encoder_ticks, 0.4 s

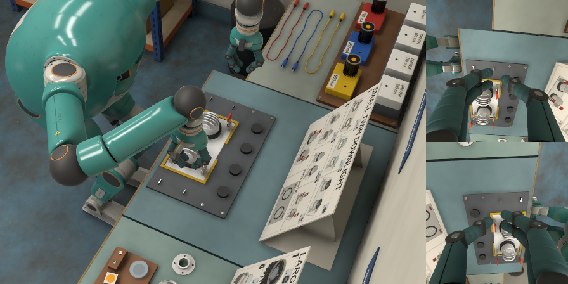R joints 125 84 -62 103 -70 109 51, 493 -277 151, -3 0 -100, -100 -2 3, 13, tips 0 -16 145, 12 14 147, -12 15 146. L joints 153 60 -92 100 -60 90 72, 486 83 151, 0 0 -100, 100 4 0, 14, tips 0 16 145, 12 -15 147, -12 -14 147. Torso joints 265. Base. Camera 878 -997 1347, -24 54 -81, 90 43 2
3476,3007,1347,3218,1246,3292,2629,13,0,-16,145,12,14,147,-12,15,146,3786,2732,1001,3187,1363,3076,2871,14,0,16,145,12,-15,147,-12,-14,147,265,0,0,2048

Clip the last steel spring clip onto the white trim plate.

3466,3071,1335,3219,1241,3283,2562,13,0,-15,145,12,14,146,-12,15,146,3785,2732,1001,3187,1362,3075,2871,14,0,15,146,12,-15,147,-12,-14,147,266,0,0,2048
